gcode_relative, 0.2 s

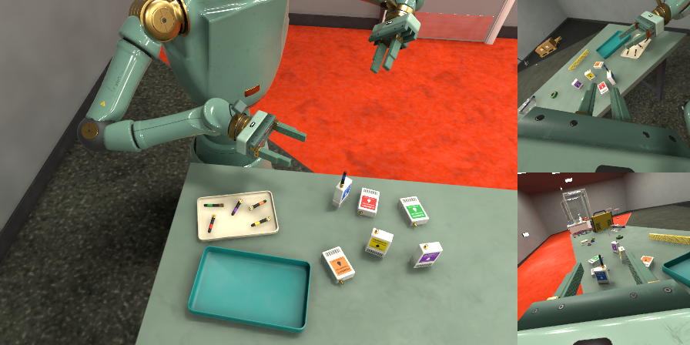R 512 -161 161, 91 40 -5, 40 -92 -2, 77. L 504 122 260, 39 -80 -45, -78 -4 -62, 26. Camera 943 -617 791, -51 42 -75, 63 78 1

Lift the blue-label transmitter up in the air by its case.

T1 G91 G1 X17.7 Y29.4 Z-23.7 A-2.0 B6.1 C-4.5 S77.0
T2 G91 G1 X0.3 Y-18.8 Z2.1 A5.7 B-3.7 C-2.3 S26.3
